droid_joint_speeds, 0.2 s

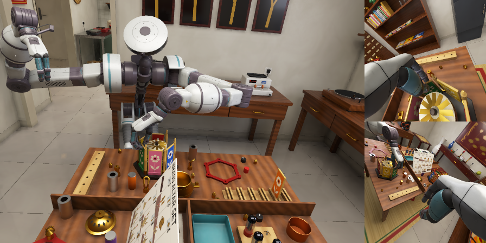R joints 8 80 83 125 108 -102 13, 422 -477 1154, 0 0 -100, 94 34 0, 24, tips 21 35 153, 30 80 155, 6 81 154. L joints 126 36 -84 112 94 -59 0, 642 -76 901, -4 0 -100, -22 97 1, 1, tips 21 -48 153, 30 -70 155, 6 -69 153. Torso joints 271. Base. Camera 1542 -189 1475, -85 28 -44, 27 96 8

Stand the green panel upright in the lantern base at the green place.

[0.00, 0.00, 0.00, 0.00, 0.00, 0.00, 0.00, 0.79, 0.000, 0.000, 0.000, 0.000, 0.000, 0.000, 0.000, 0.000, 0.000, 0.00, 0.00, 0.00, 0.00, 0.00, 0.00, 0.00, 0.96, -0.008, 0.073, 0.015, -0.005, -0.051, 0.013, -0.002, -0.044, 0.014, 0.000, 0.000, 0.000, 0.00]
